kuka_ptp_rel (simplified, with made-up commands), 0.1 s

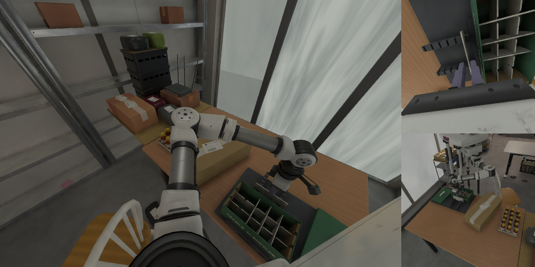R joints 11 100 95 118 83 81 24, 388 -402 135, 0 0 -100, -46 89 0, 14. Torso joints 619. Base. Head -21 41. Camera 249 -30 669, 70 -26 -66, -35 -94 0

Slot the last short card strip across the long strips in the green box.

PTP_REL {A1 0.19, A2 -0.62, A3 1.08, A4 -0.02, A5 1.03, A6 -0.65, A7 -0.16}
